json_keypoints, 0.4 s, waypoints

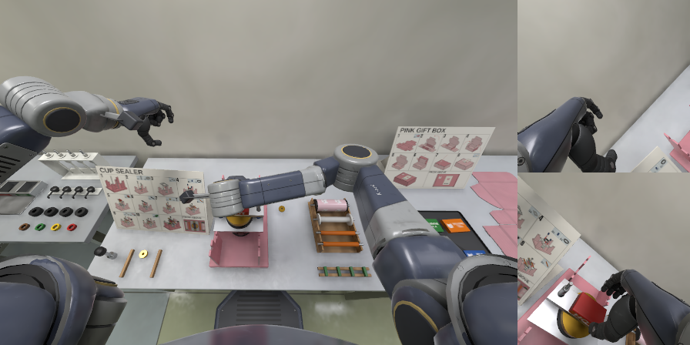R 396 78 994, -1 -4 -100, 100 2 -1, 59, tips 15 9 125, 20 83 126, 4 83 126, -12 83 122, -28 83 110. L 502 268 1197, 26 -7 -96, -93 25 -26, 41, tips 15 -9 117, 15 -85 118, 6 -43 74, -10 -40 66, -21 -39 59. Base. Head 0 52. Camera 109 2 1514, 61 0 -79, 0 -100 0
{"right": {"points": [397.1, 82.6, 1114.4, 356.0, 77.3, 995.0, 435.3, 79.1, 994.0], "thumb": [15.3, 8.9, 124.6], "index": [20.1, 83.2, 125.7], "middle": [3.9, 83.1, 125.6], "ring": [-12.0, 83.2, 121.8], "little": [-27.8, 83.0, 109.7]}, "left": {"points": [470.9, 275.9, 1312.6, 473.4, 275.6, 1188.8, 529.9, 260.4, 1204.9], "thumb": [14.9, -8.6, 117.2], "index": [15.3, -85.3, 118.0], "middle": [6.2, -43.2, 74.0], "ring": [-10.2, -39.9, 66.1], "little": [-21.2, -39.4, 59.4]}, "base": [0.0, 0.0, 0.000], "head": [0.000, 0.908]}

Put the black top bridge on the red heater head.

{"right": {"points": [428.4, 46.5, 1157.2, 386.4, 42.1, 1037.8, 467.2, 43.9, 1036.7], "index": [21.1, 83.9, 125.7], "middle": [3.9, 85.5, 125.6], "ring": [-12.0, 85.3, 121.7], "little": [-27.8, 87.0, 108.7]}, "left": {"points": [470.9, 276.5, 1312.6, 473.2, 276.2, 1188.8, 530.0, 260.9, 1204.9], "thumb": [15.0, -8.1, 116.9], "index": [15.3, -85.5, 118.1], "middle": [6.3, -43.4, 73.7], "ring": [-10.3, -40.0, 65.6], "little": [-21.3, -38.7, 58.7]}, "base": [-0.1, 0.1, 0.000], "head": [-0.003, 0.906]}
